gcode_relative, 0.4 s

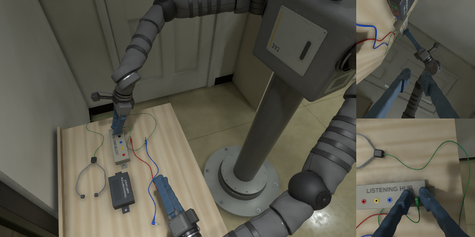R 701 -183 47, 35 2 -94, -5 -100 -3, 16. L 640 137 122, 2 -100 4, 39 4 92, 22. Camera 723 413 784, -28 -56 -78, -89 45 0

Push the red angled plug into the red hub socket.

T1 G91 G1 X-2.9 Y1.7 Z9.7 A0.0 B0.0 C0.0 S14.3
T2 G91 G1 X-0.2 Y2.4 Z-5.2 A4.5 B2.2 C1.6 S21.9
